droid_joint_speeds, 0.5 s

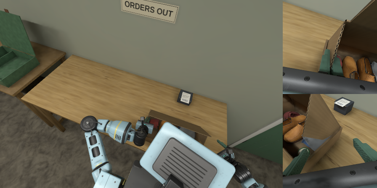R joints 134 83 -96 132 78 -37 3, 510 -260 175, 68 51 -53, 70 -66 26, 108. L joints 130 52 -90 140 35 -90 93, 529 195 188, 88 2 -47, 5 -100 4, 3. Torso joints 319. Base. Camera 72 129 1071, 58 17 -79, 36 -93 6

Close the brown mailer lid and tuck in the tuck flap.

[-0.10, 0.00, 0.06, -0.27, 1.03, 0.18, -1.56, 0.02, 0.00, 0.00, 0.00, 0.00, 0.00, 0.00, 0.00, 0.96, 0.000, 0.000, 0.000, 0.000]
